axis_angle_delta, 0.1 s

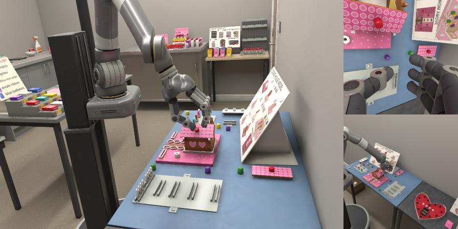R 434 -361 184, 45 -9 -89, 87 -18 46, 27, tips 0 -26 175, 30 24 178, 0 24 178, -30 24 178. Base. Camera 410 -1261 546, -6 94 -34, 100 4 -9

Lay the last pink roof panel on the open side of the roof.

position: 0.2 -0.8 0.0; rotation: 0.05 0.15 -0.99 9.1; gripper: 2.8; thumb: 0.0 -0.1 0.0; index: 0.0 0.0 0.0; middle: 0.0 0.0 0.0; ring: 0.0 0.0 0.0
base: 0.0 0.0 0.0
